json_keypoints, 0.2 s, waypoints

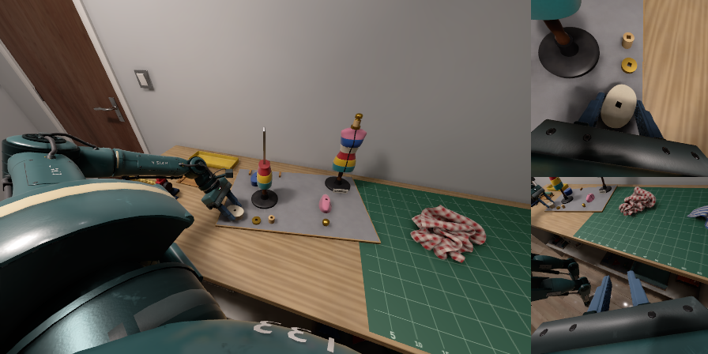R 356 -541 204, 39 66 -64, 86 -50 0, 29. L 350 435 36, 27 -50 -82, -88 -47 0, 52. Base. Head 42 37. Camera 94 58 526, 60 53 -60, 66 -75 0
{"right": {"points": [309.8, -619.9, 281.4, 334.8, -528.4, 204.0, 377.2, -553.1, 204.1]}, "left": {"points": [317.5, 495.9, 134.7, 317.9, 418.6, 36.1, 381.4, 452.1, 36.2]}, "base": [0.0, 0.0, 0.000], "head": [0.727, 0.648]}

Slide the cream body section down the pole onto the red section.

{"left": {"points": [318.5, 494.2, 157.7, 321.4, 418.1, 59.1, 380.4, 449.6, 59.2]}, "base": [0.0, 0.1, 0.000]}
